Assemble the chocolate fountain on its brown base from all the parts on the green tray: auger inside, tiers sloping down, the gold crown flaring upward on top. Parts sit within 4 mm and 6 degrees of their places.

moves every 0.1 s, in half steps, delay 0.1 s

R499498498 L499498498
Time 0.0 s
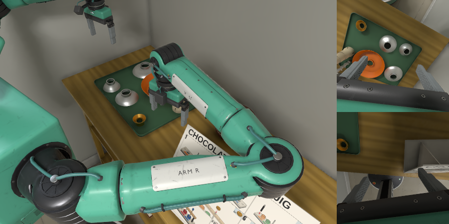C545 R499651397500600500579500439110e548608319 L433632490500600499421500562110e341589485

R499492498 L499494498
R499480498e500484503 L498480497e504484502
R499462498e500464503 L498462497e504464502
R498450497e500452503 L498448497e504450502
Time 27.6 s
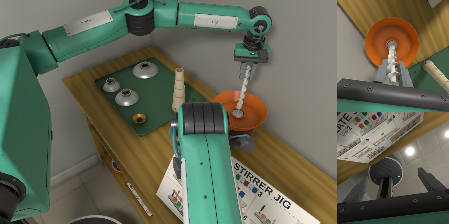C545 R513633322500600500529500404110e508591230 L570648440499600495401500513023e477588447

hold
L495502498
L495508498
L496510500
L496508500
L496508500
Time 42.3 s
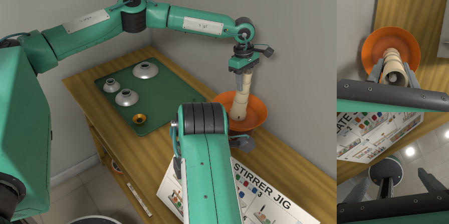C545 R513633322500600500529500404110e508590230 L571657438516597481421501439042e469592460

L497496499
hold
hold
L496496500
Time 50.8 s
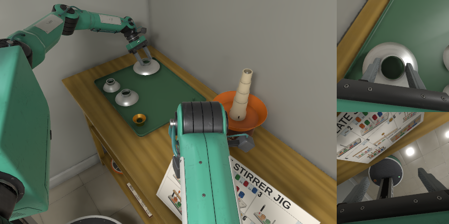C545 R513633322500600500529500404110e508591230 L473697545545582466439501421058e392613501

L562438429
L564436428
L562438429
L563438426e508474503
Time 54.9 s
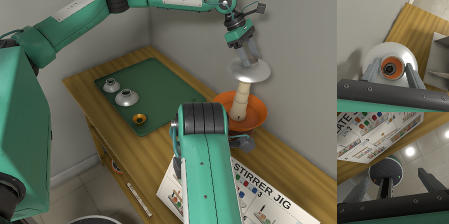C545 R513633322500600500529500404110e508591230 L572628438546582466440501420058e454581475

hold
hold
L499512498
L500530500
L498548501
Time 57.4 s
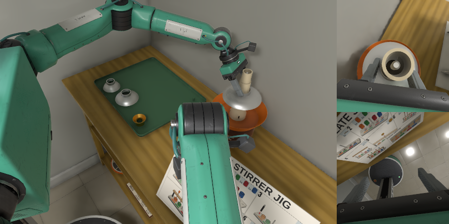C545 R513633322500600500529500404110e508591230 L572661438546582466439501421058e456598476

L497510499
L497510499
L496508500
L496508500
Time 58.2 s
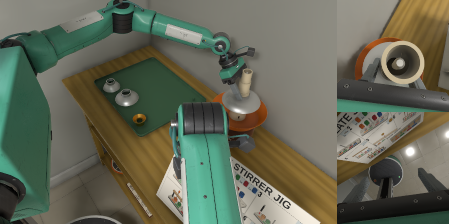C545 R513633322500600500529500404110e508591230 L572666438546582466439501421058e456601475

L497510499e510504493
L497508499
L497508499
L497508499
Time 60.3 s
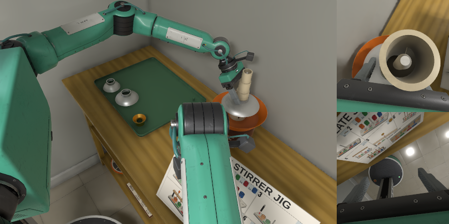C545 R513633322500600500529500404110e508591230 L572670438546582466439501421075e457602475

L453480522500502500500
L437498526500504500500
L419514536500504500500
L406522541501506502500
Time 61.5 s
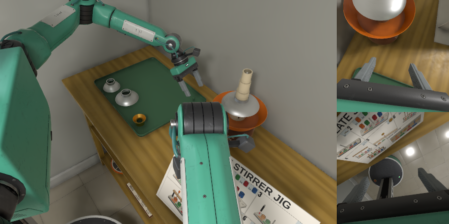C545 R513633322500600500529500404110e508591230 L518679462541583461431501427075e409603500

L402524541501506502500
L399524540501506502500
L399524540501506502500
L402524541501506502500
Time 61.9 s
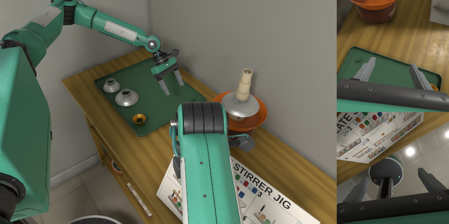C545 R513633322500600500529500404110e508591230 L500684469540583461429501430078e390605502

L402524541500506500500
L401524539500508500500
L401524539501508502500
L401524539501506502500
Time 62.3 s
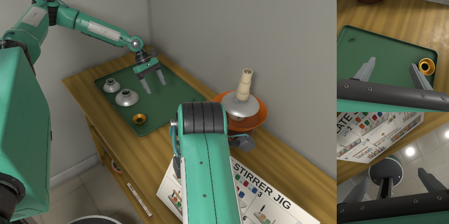C545 R513633322500600500529500404110e508591230 L480689478538583459425501434078e373605501

L399524540501506502500
L403524540501506502500
L405524539501506502500
L409522537499506503500
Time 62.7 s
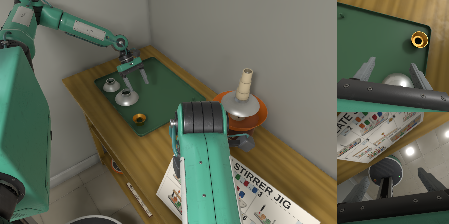C545 R513633322500600500529500404110e508591230 L460695487535584458423501437078e359602498

Re502500504 L426518528e461500487
L449512520500502500500
L475504509
L489500501
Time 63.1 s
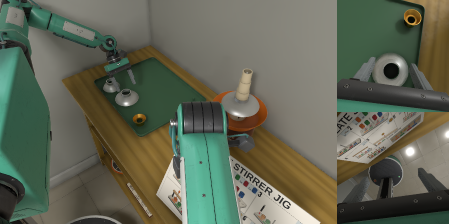C545 R513633322500600500529500404110e508591230 L446698492534584457421500439078e352602495

hold
hold
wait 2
L500498496
hold
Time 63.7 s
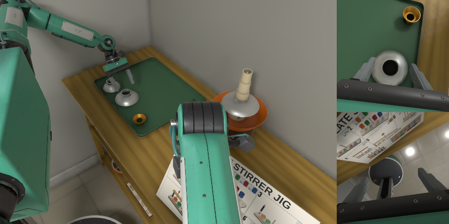C545 R513633322500600500529500404110e508591230 L446698493534584457421500439078e352602495

hold
hold
L499510498500500500497
L498524501500502500491
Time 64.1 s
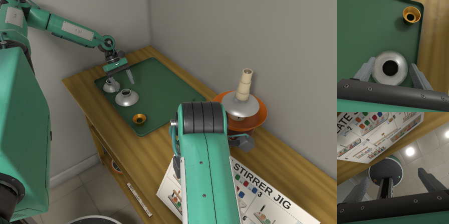C545 R513633322500600500529500404110e508591230 L446699492534584457421500439075e352602495

L498534501
L501536502
L500532500
L497524499
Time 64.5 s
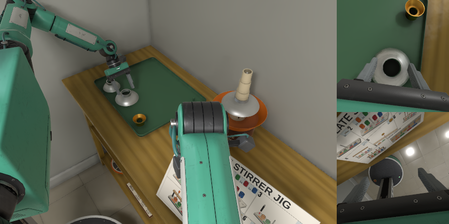C545 R513633322500600500529500404110e508591230 L446707493533584456420500439069e357603497

L496512497
L498502496502500499497
hold
L499496498500498500478
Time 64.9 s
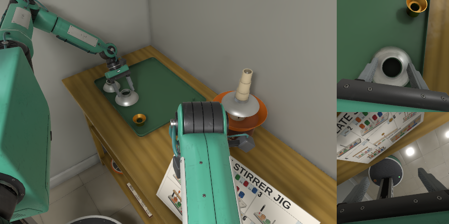C545 R513633322500600500529500404110e508591230 L446709493534584457421500439055e358603497

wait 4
L499498498500500500490
hold
hold
L498478496
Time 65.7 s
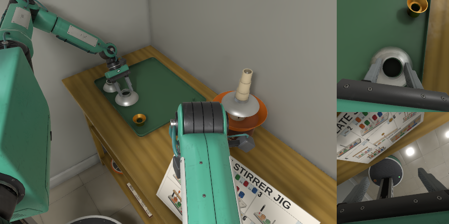C545 R513633322500600500529500404110e508591230 L446709493534584457421500439050e358603497

L500458496
L515450490
L535450481
L561444470
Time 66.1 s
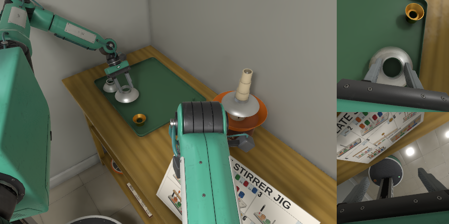C545 R513633322500600500529500404110e508591230 L451699491534584457421500439050e356603497

L578438463
L585432460
L585432460502500499500
L585430460
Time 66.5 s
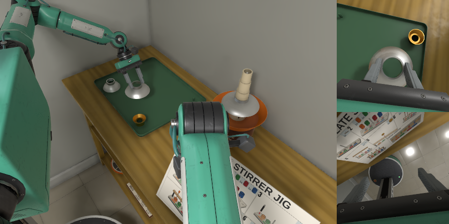C545 R513633322500600500529500404110e508591230 L466687484533584457421500439050e363603499

L586430457
L586430457
L587432459e575492513
L589428458e580486510
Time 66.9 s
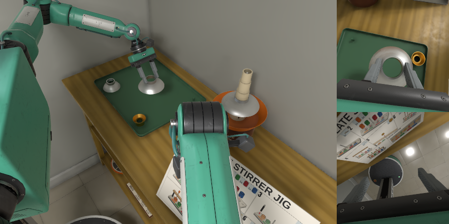C545 R513633322500600500529500404110e508591230 L487672475533584457421500439050e376603501

L587428459e582484506
Re500500500 L584432458e582486502
L584430458e585482498
L584432458
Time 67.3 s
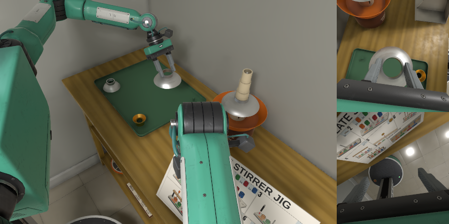C545 R513633322500600500529500404110e508590230 L505658467533584457421500439050e393600502

L585430460501500497500
L586430457
L584432458
L584430458
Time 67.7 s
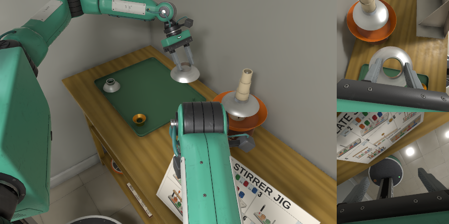C545 R513633322500600500529500404110e508590230 L521646460534584457421501439050e411595499

L584430458e592464469
L585430460e594466464
L585430460e591466459
L584432458e595474452
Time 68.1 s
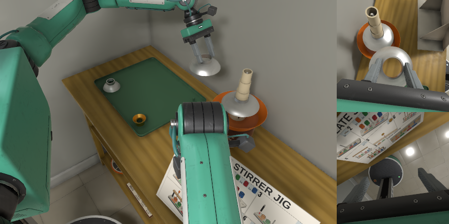C545 R513633322500600500529500404110e508590230 L539632452533584457421501439050e429588492

L584430458e589468446
L582432459e588468440
L583434461e591472432
L581450462
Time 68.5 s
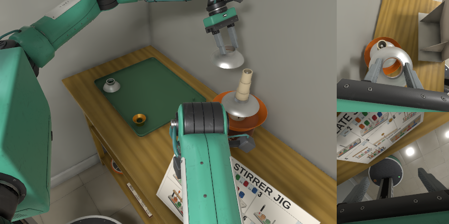C545 R513633322500600500529500404110e508590230 L558618443533584457420501439050e447582481

L573476464
L557516470
L538550482
L517562493
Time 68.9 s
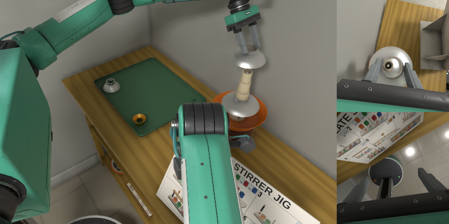C545 R513633322500600500529500404110e508590230 L571620437534584458421501439050e459583470

L503552501
L496528502
hold
hold
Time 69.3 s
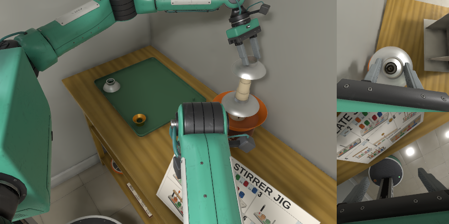C545 R513633322500600500529500404110e508590230 L572628437534584457421501439050e460587471

hold
hold
hold
L496498500
L494498501
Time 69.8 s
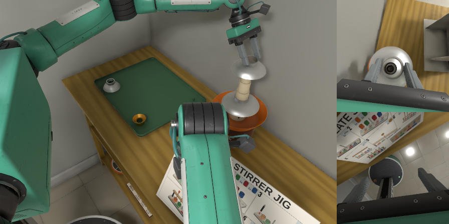C545 R513633322500600500529500404110e508590230 L572628437534584458421501439050e460587471

hold
hold
hold
L498516501
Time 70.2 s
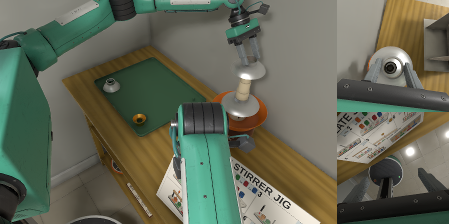C545 R513633322500600500529500404110e508590230 L571628437534584458421501439050e459587471

L498536501
L498560501
L498568501
L497562499
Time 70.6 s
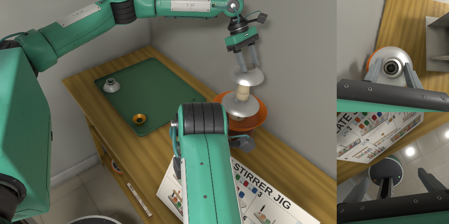C545 R513633322500600500529500404110e508590230 L572639438534584458421501439050e460592472

L496548500
L496526500
hold
hold
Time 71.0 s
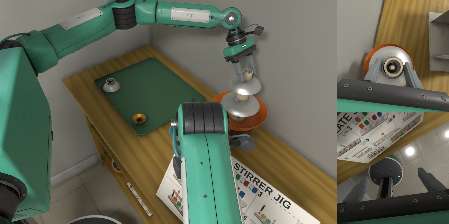C545 R513633322500600500529500404110e508590230 L571646438534584458421501439050e460596472

hold
L497500499
L496504497
L496508497
L497508499
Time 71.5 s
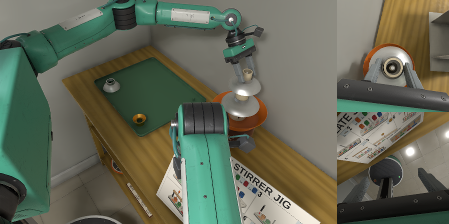C545 R513633322500600500529500404110e508590230 L571647438534584458421501439050e460596472

L497508499
L497508499
L497508499
L496508500
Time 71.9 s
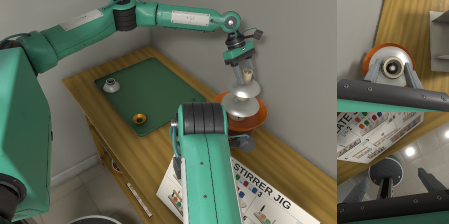C545 R513633322500600500529500404110e508590230 L571649438534584458421501439050e460597472

L496508500
L496510500
L497510499
L497508499
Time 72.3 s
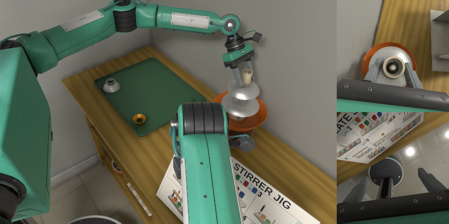C545 R513633322500600500529500404110e508590230 L571652438534584458421501439050e460599472

L497508499
L497508499
L497508499
L497508499
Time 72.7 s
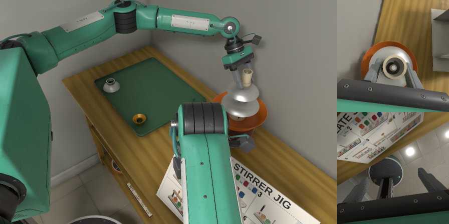C545 R513633322500600500529500404110e508590230 L571654438534584458421501439050e460600472

L497508499
L497508499
L497508499
L496510500e506502494
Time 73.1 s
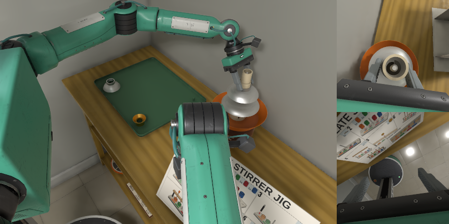C545 R513633322500600500529500404110e508590230 L571656438534584458421501439050e460601472

L496510500
L497508499
L497510499
L497510499
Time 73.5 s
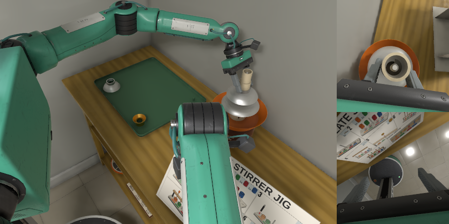C545 R513633322500600500529500404110e508590230 L571659438534584457421501439050e460601472

L496508500
L497498499
hold
hold
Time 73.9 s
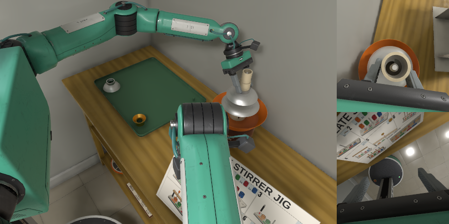C545 R513633322500600500529500404110e508590230 L571659437534584457421501439050e460601472

hold
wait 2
L496498500500500500517
hold
hold
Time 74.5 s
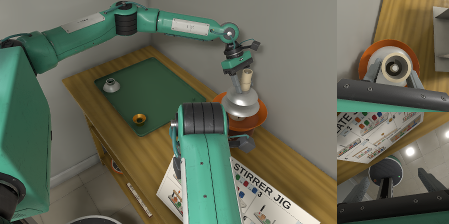C545 R513633322500600500529500404110e508590230 L571659438534584458421501439067e460601472

L497498499502500499500
hold
hold
L489482508
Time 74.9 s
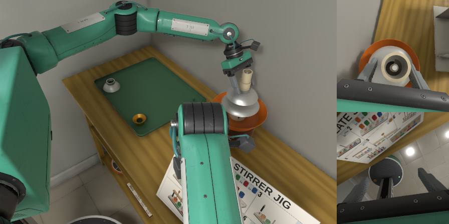C545 R513633322500600500529500404110e508590230 L571659438534584458421502439067e460601472

L479472520
L460480535
L442502549
L423518561
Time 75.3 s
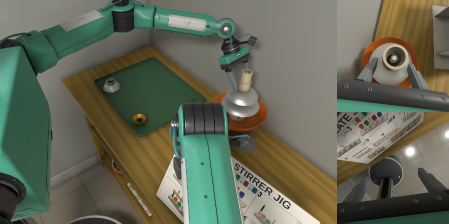C545 R513633322500600500529500404110e508590230 L564656444534584458421502439067e453600479

L414526568
L409528571
L407528567
L406528566e419506543
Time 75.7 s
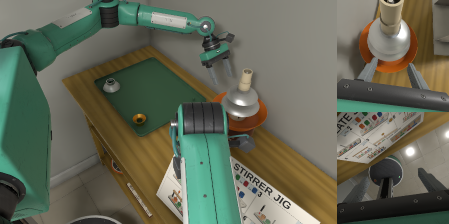C545 R513633322500600500529500404110e508590230 L548661457535584458421502439067e435602491

L407528563499500503500
L407526560
L403528560
L402528559
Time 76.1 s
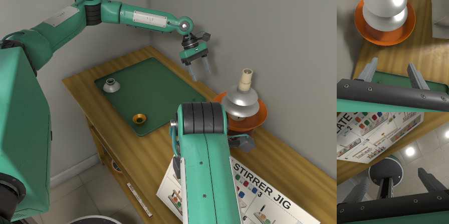C545 R513633322500600500529500404110e508590230 L527668472534584458421501439067e416604498

L401530557
L402528554
L399528553500500500503
L400526550
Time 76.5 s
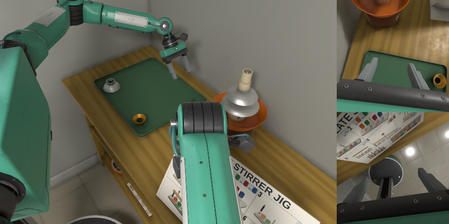C545 R513633322500600500529500404110e508590230 L509674482534584458421501439067e397605502

L397528550
L398528547
L395530546
L396528543
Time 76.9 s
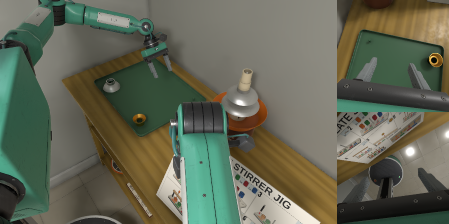C545 R513633322500600500529500404110e508590230 L485681494534584458421501439070e379605502

L396528543499500503500
L395528542
L393528538
L393528536
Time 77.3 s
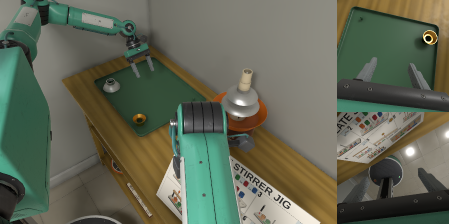C545 R513633322500600500529500404110e508590230 L466686502534584458421500438070e364603499

L392528535
L392526532
L392526532
Re502500504 L393528529e455492483
